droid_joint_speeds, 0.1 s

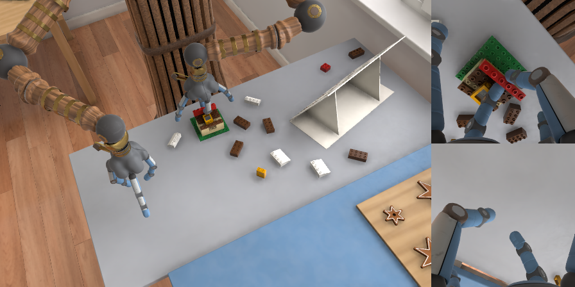R joints 73 70 -104 105 67 -82 -49, 598 -418 123, 0 0 -100, 8 100 0, 41, tips 0 -31 179, 146 0 158, 0 30 178, -146 0 158. L joints 21 58 -111 118 54 -89 100, 376 -73 75, -3 0 -100, -100 5 3, 9, tips 0 18 180, 116 0 177, 0 -10 175, -116 0 177. Torso joints 424. Base. Camera 1342 -357 1197, -56 18 -81, 42 90 -9

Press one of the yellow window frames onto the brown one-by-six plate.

[0.00, 0.00, 0.00, 0.01, -0.01, 0.00, 0.00, 0.79, 0.000, 0.000, 0.000, 0.000, 0.000, 0.000, 0.000, 0.000, 0.000, 0.000, 0.000, 0.000, 0.00, 0.00, -0.01, 0.00, -0.01, 0.00, 0.00, 1.00, 0.000, 0.000, 0.000, 0.000, 0.000, 0.000, 0.000, 0.000, 0.000, 0.000, 0.000, 0.000, 0.003, 0.000, 0.000, 0.00]
